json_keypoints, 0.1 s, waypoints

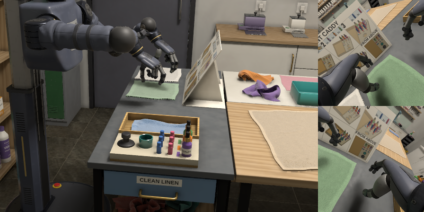R 452 41 111, 2 11 -99, 100 -8 1, 61, tips 15 9 125, 24 84 125, 6 84 126, -10 40 66, -22 39 59. L 484 224 111, -1 -10 -100, -97 25 -1, 60, tips 15 -9 124, 23 -85 126, 7 -85 125, -10 -40 66, -21 -39 59. Base. Camera 707 -1654 689, -12 92 -38, 99 14 4
{"right": {"points": [450.5, 27.7, 229.9, 412.2, 43.8, 110.3, 492.4, 37.4, 110.8], "thumb": [14.6, 8.8, 124.7], "index": [23.6, 84.3, 125.3], "middle": [6.3, 84.4, 125.7], "ring": [-9.9, 39.9, 65.8], "little": [-21.8, 39.5, 59.0]}, "left": {"points": [485.9, 235.8, 230.0, 445.2, 234.1, 110.2, 523.0, 214.1, 111.0], "thumb": [14.9, -9.2, 124.2], "index": [23.5, -84.5, 125.5], "middle": [6.7, -84.6, 125.1], "ring": [-9.6, -40.4, 65.7], "little": [-21.4, -39.4, 59.2]}, "base": [0.0, 0.0, 0.000]}

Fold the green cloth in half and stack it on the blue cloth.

{"right": {"points": [450.4, 26.9, 230.0, 412.2, 43.8, 110.5, 492.2, 36.3, 110.9], "thumb": [14.7, 8.9, 124.7], "index": [23.6, 84.4, 125.3], "middle": [6.3, 84.6, 125.7], "ring": [-9.9, 39.8, 65.7], "little": [-21.4, 39.5, 58.6]}, "left": {"points": [486.4, 234.6, 230.5, 445.8, 233.4, 110.6, 523.6, 212.6, 111.5], "thumb": [14.9, -9.1, 124.2], "index": [23.4, -84.7, 125.5], "middle": [6.6, -84.8, 125.1], "ring": [-9.5, -40.5, 65.2], "little": [-21.0, -39.2, 57.8]}, "base": [0.0, 0.0, 0.094]}
